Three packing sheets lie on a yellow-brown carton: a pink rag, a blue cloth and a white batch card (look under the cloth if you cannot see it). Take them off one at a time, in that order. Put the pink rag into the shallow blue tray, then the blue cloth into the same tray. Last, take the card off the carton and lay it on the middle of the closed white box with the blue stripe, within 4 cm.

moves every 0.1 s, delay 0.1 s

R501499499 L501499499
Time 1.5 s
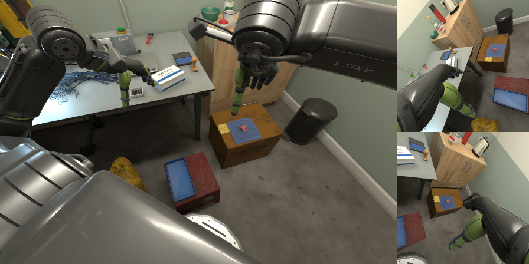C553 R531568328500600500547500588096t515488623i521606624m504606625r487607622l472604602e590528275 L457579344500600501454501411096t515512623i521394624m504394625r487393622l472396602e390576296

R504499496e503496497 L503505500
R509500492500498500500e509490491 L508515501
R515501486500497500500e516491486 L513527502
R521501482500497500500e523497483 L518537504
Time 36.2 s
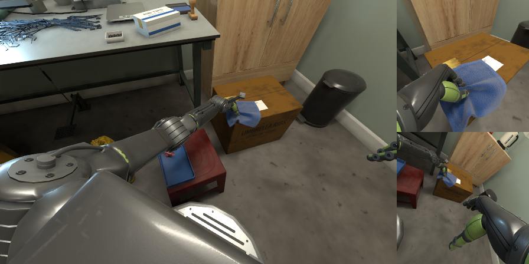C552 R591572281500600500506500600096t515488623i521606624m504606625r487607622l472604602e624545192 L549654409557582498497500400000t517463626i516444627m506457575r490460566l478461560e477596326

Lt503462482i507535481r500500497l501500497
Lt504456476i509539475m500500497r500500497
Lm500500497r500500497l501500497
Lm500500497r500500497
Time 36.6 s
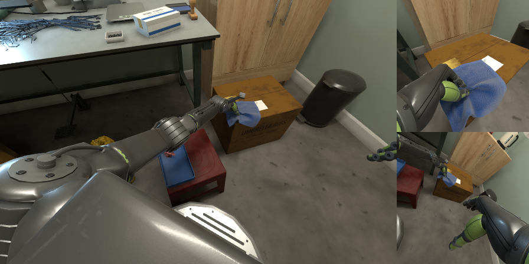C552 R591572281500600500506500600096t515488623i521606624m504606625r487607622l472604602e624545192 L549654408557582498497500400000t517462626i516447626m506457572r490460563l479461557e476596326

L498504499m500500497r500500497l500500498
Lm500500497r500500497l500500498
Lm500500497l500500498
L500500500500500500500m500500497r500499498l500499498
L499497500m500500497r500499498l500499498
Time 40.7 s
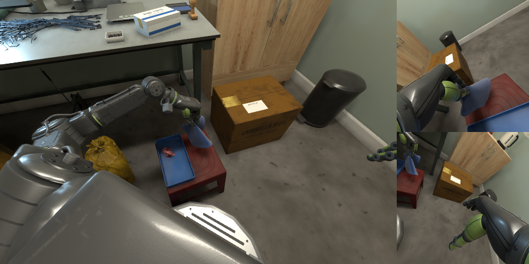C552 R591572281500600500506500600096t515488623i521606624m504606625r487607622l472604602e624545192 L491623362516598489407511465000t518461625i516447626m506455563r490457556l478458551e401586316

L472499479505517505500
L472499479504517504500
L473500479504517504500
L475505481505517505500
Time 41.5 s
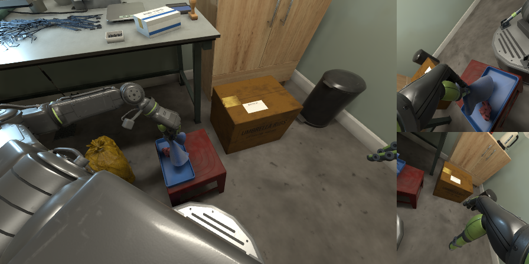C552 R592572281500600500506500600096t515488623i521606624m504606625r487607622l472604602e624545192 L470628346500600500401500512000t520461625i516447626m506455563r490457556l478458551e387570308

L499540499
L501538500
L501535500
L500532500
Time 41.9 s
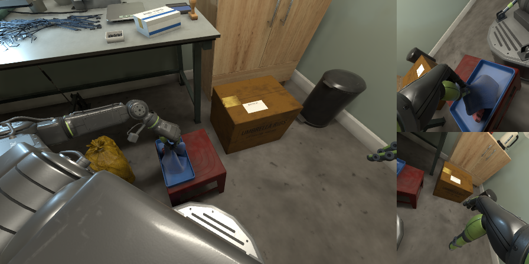C552 R592572281500600500506500600096t515488623i521606624m504606625r487607622l472604602e624545192 L469645345500600499401500513000t520461625i516447626m506455563r490457556l478458551e389579306

L500531500
L500525500
L501517500t501459477
L501508500t499471486i505527486m500501503r500501502l500501501
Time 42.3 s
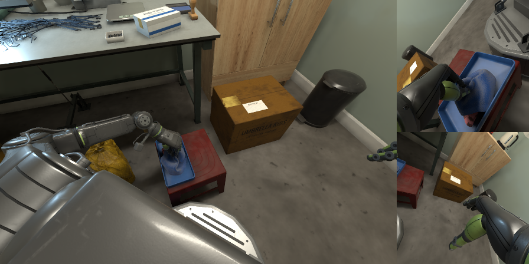C552 R592572281500600500506500600096t515488623i521606624m504606625r487607622l472604602e624545192 L469658345500600499401500513000t520461625i516447626m506455563r490457556l478458551e393587304

Lt497497496i501502497m500502507r500501503l501502505
Lt496515499i499482500m500501506r500502508l500501506
Lt495518499i498481499m500501507r500501505l501502507
Lt496519500i499481499m500500505
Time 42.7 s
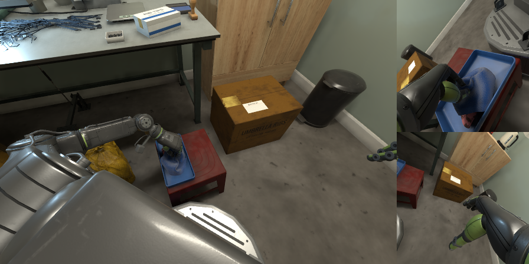C552 R592572281500600500506500600096t515488623i521606624m504606625r487607622l472604602e624545192 L469660345500600500401500513000t518463624i516442625m506456569r490459560l478460555e394588304

Lt498508500i499494500m500501503r500500502
Lt500502500m500500502
Lt500495500i500499500r500501503
Lt501490499i501503499m500499500r500500501l500499499
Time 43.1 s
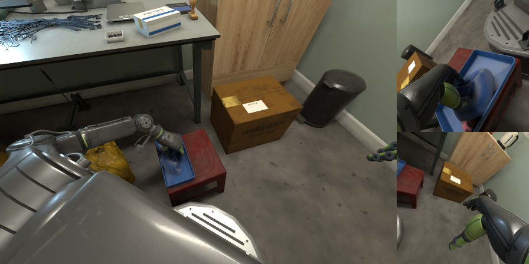C552 R592572281500600500506500600096t515488623i521606624m504606625r487607622l472604602e624545192 L469660345500600500401500513023t515479624i515426625m506457573r490459564l479461559e394588304

Lt501488499i501506499m500500497r500500497l501500497
Lt501489498i501509499r500500497l501500497
Lt500494499i500506499m500500497r500500497l501499497
L500499500t500499500i500501500m500500497r500500497l501499498
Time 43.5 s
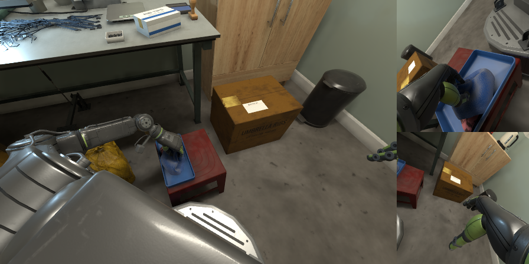C552 R592572281500600500506500600096t515488623i521606624m504606625r487607622l472604602e624545192 L469660345500600500401500513008t516468623i516432624m507457571r490460563l479461557e394588304

L500491500m500500497l500500498
L500480501t500502501i500497501r500499498l500499498
L499468501m500499499r500499500l500499500
L500460501t499512501i499496501m500500506r500500506l500501505
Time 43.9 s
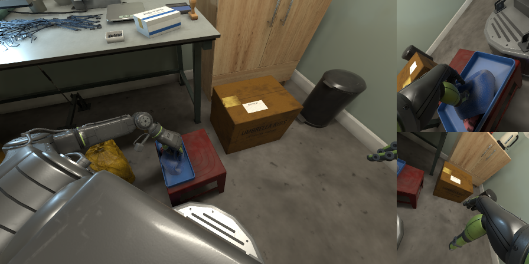C552 R592572281500600500506500600096t515488623i521606624m504606625r487607622l472604602e624545192 L469656345500600500401500513007t516467623i516433624m507457568r490459560l479460554e392586304

L500458501500500500500m500500506
L500471501m500500505l500501504
Li500499500
hold
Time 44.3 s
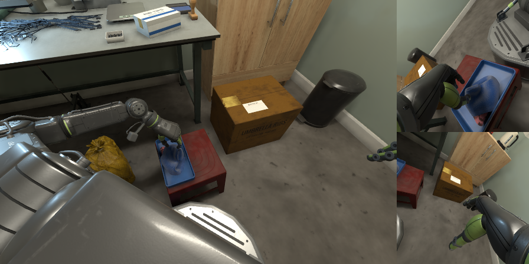C552 R592572281500600500506500600096t515488623i521606624m504606625r487607622l472604602e624545192 L469641345500600501401500513020t515477624i515429625m507457573r490460566l478461559e388577306

L500500500
Lt500501501i500498501m499500502
Lt500509502i501489502m499501512r500501505l501500501
Lt500521501i501479501m498487534r499497529l501502516
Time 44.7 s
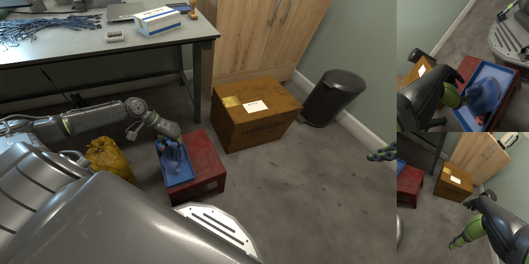C552 R592572281500600500506500600096t515488623i521606624m504606625r487607622l472604602e624545192 L469640345500600500401500513023t514479625i515426626m506457575r490460566l478461560e388576306

Lt501528499i503476499m498457546r497470552l499488540
Lt501524497i503482498m498446535r497437547l493456546
Li504487497m500456515r499438523l492436524
Li503493498m500474502r500468503l495453503
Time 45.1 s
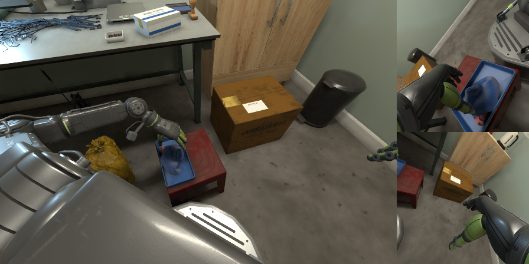C552 R592572281500600500506500600096t515488623i521606624m504606625r487607622l472604602e624545192 L469640345500600500401500513088t515509624i518399626m504412625r487416623l475434608e388576306

Lr500488498l500478494
Lt500501500m500494500l501493497
L501499500500499500500t500487501i500507500m500510500r500507499l500518504
L501499498500495500500t500483501i500511500m500512500r500511500l499511505
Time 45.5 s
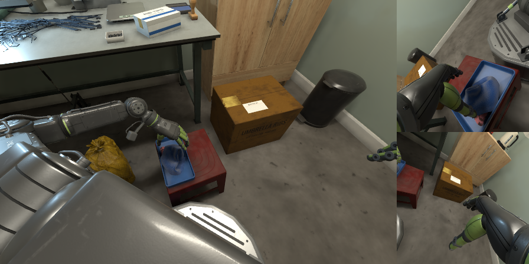C552 R592572281500600500506500600096t515488623i521606624m504606625r487607622l472604602e624545192 L469640345500600500401500513096t515512623i521397625m504394625r487395622l473399604e388576306

L501500496500490500500i500512500m500511500r500511500l500504502
L501500495500485501500t500488500i500511500m500512500r500512500l500507501
L502500493500483501500t500485500i500512500m500512500r500512500l501514501
L503500492500482500500t500486500i500512500m500512500r500512500l500513500
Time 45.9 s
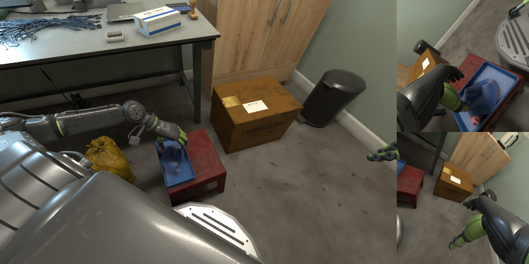C552 R592572281500600500506500600096t515488623i521606624m504606625r487607622l472604602e624545192 L469640343499600500400499496064t515492624i521413626m504412625r487411622l472415609e386573305

L503500492500481500500t500489500i500512500m500512500r500512500l500510499
L503500493500481500500t500492500i500512500m500512500r500512500l500504500
L503500493500481500500t500497500i500503500m500501500r500506500l500499500
L503499492500481500500t500502500i500502500m500502500l500501500
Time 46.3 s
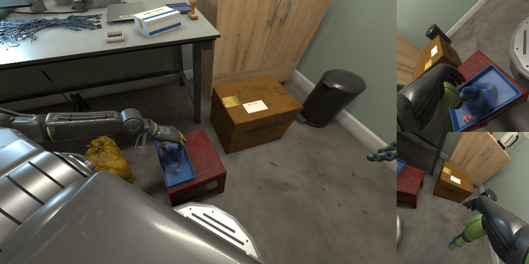C552 R592572281500600500506500600096t515488623i521606624m504606625r487607622l472604602e624545192 L470641340500600500405500469035t515478624i521428625m504427626r487427622l472427609e384567304

L503499492500482500500t500495499i500504499m500503499r500503500
L503500493500482500500t501481495i500512497m500508498
L503500493500481500500t499500500i501500500m500501500
L503500493500481500500t500493499i500504500m500503500
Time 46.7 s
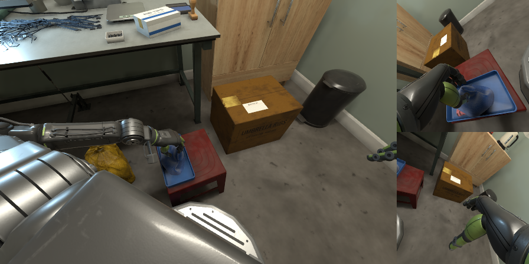C552 R592572281500600500506500600096t515488623i521606624m504606625r487607622l472604602e624545192 L472641336500600500417500444019t516467622i521435624m504431624r487430622l472428609e383570300

L503500493500481500500t499508502i500496501m500500501
L503500493500481501500t500505501
L503500493500481501500
L503500493500482501500
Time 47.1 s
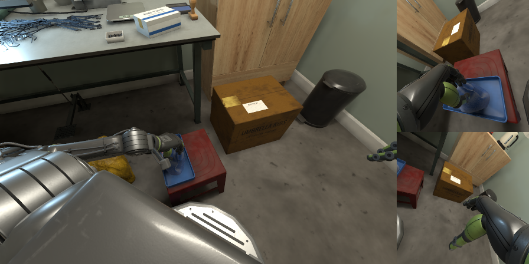C552 R592572281500600500506500600096t515488623i521606624m504606625r487607622l472604602e624545192 L473641333500600500436500423028t515474624i521432625m504431625r487430622l472428609e384583291

L503500493500482500500
L503500493500482500500
L503500492500482501500
L503499492500481501500
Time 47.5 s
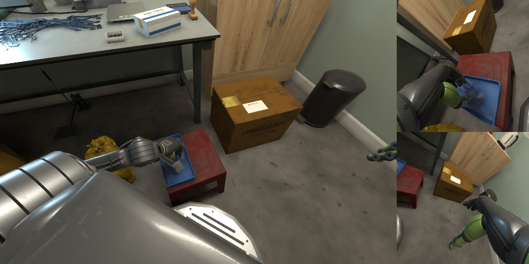C552 R592572281500600500506500600096t515488623i521606624m504606625r487607622l472604602e624545192 L474641330500600500459500409029t515476624i521431625m504431625r487430622l472428609e390597283

L503500492499481500500
L503500493500482500500
L503500493500482500500
L503500493499482500500e525521489
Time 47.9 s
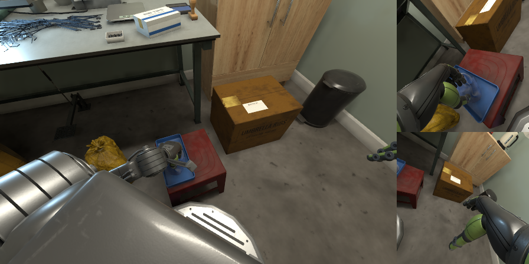C552 R592572281500600500506500600096t515488623i521606624m504606625r487607622l472604602e624545192 L475641326500600500486500401030t515476624i521431625m504431625r487430622l472428609e400609276

L503500493499482501500e526519491
L502501493500482501500e527518490
L503502492500482500500e527516488
L503504492500481500500e527515486
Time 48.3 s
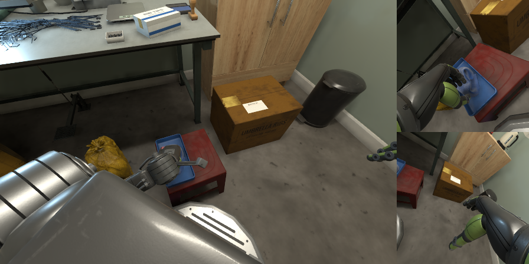C552 R592572281500600500506500600096t515488623i521606624m504606625r487607622l472604602e624545192 L476641323500600500514500401030t515476624i521431625m504431625r487430622l472428609e411617271

L503509491500483501500e528512477
L504518489499489501500e520507471
L504525487499495500500
L504525489500498500500
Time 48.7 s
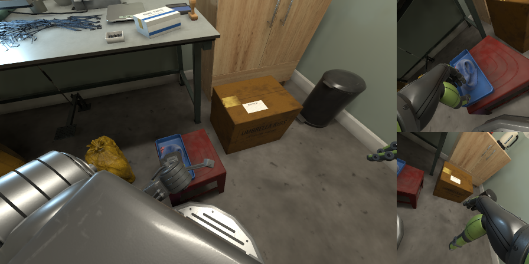C552 R592572281500600500506500600096t515488623i521606624m504606625r487607622l472604602e624545192 L478647318500600500534500406030t515476624i521431625m504431625r487430622l472428609e422622262

L503520493
L502511497
hold
hold
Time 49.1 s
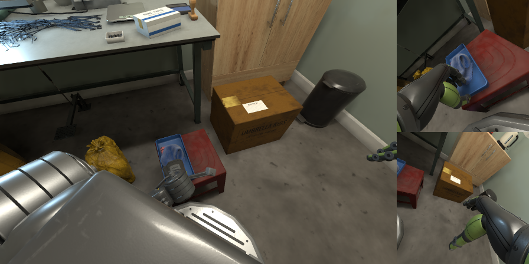C552 R592572281500600500506500600096t515488623i521606624m504606625r487607622l472604602e624545192 L479654316500600500535500406030t515476624i521431625m504431625r487430622l472428609e422622256

L500504497
L500509495
L501513494
L501516495500499499500
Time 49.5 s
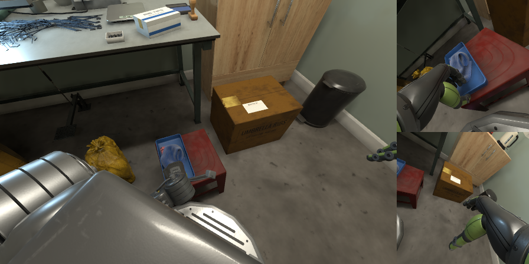C552 R592572281500600500506500600096t515488623i521606624m504606625r487607622l472604602e624545192 L479657314500600500535500406030t515476624i521431625m504431625r487430622l472428609e421621255

L501517498
L500516500
L500513500
L500509500
